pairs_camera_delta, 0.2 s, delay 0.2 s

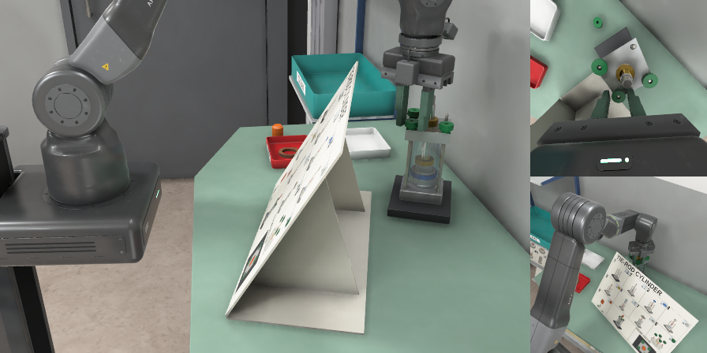R 259 -98 1009, 2 90 44, 75 28 -60, 31. Base. Camera 531, -2 -90 -44

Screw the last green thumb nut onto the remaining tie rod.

position x=+0 y=-13 z=-6 rotation rx=+0.0 ry=+0.5 rz=+0.2 grip=+5 | base forward=+0 left=+0 turn_left=+0.0
